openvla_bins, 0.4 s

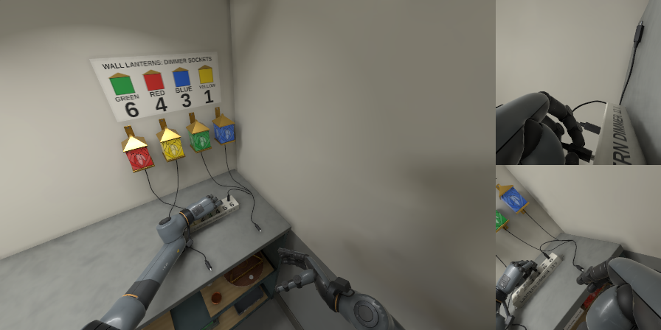R 99 307 538, -93 19 32, 24 -35 91, 96, tips 17 -13 122, 29 106 123, 6 107 125, -18 107 121. L -147 170 820, 22 -7 97, -79 57 22, 0, tips 10 -36 106, 24 -53 109, 6 -45 64, -14 -43 56. Base. Camera 678, 0 -81 -59

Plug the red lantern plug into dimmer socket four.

128 128 128 128 128 128 255 128 128 128 128 128 128 128 128 128 128 128 128 128 131 130 130 137 117 0 128 127 128 128 129 128 128 128 128 128 128 128 128 128 128
